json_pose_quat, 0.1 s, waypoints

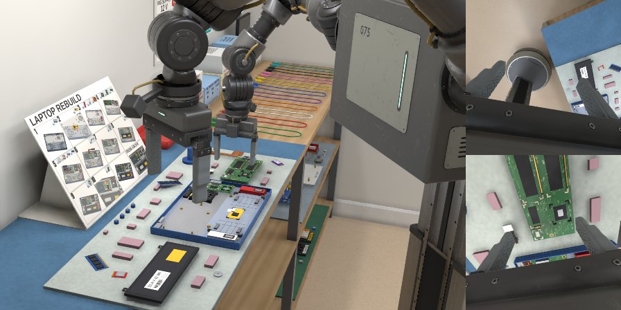R 169 -648 68, 0 0 -100, -82 58 0, 94. L 530 123 371, 0 0 -100, 34 -94 0, 110. Base. Camera 742 982 766, -31 -88 -37, -95 31 4
{"right": {"position": [0.169, -0.648, 0.068], "rotation": [0.001, 0.461, -0.888, 0.001], "gripper": 0.094}, "left": {"position": [0.530, 0.123, 0.371], "rotation": [0.002, -0.985, -0.174, 0.000], "gripper": 0.110}, "base": [0.000, 0.000, 0.000]}

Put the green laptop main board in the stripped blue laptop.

{"right": {"position": [0.136, -0.678, 0.052], "rotation": [0.000, 0.461, -0.888, 0.001]}, "left": {"position": [0.531, 0.124, 0.370], "rotation": [0.001, -0.986, -0.168, 0.001]}}
